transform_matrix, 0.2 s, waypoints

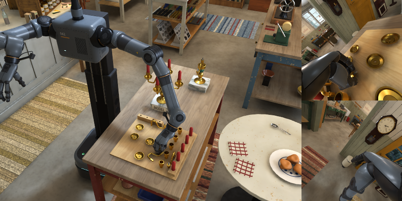R 605 -27 426, 0 0 -100, 100 0 0, 96, tips 17 -13 122, 29 106 123, 6 107 125, -18 107 121. L 366 631 27, 1 -4 -100, -91 40 -3, 20, tips 17 -29 123, 25 -66 124, 6 -63 124, -13 -40 66. Base. Camera 1338 937 1205, -73 -27 -63, -35 94 0
right matrix: 0.000 1.000 0.000 0.605 1.000 0.000 0.000 -0.027 0.000 0.000 -1.000 0.426; gripper: 0.096; thumb: 0.017 -0.013 0.122; index: 0.029 0.106 0.123; middle: 0.006 0.107 0.125; ring: -0.018 0.107 0.121
left matrix: -0.404 -0.915 0.012 0.366 -0.914 0.404 -0.039 0.631 0.031 -0.027 -0.999 0.027; gripper: 0.020; thumb: 0.017 -0.029 0.123; index: 0.025 -0.066 0.124; middle: 0.006 -0.063 0.124; ring: -0.013 -0.040 0.066
base: 0.000 0.000 0.000

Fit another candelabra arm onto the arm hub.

left matrix: -0.404 -0.915 0.012 0.366 -0.914 0.404 -0.039 0.632 0.031 -0.027 -0.999 0.027; gripper: 0.013; thumb: 0.017 -0.032 0.123; index: 0.025 -0.063 0.124; middle: 0.006 -0.058 0.124
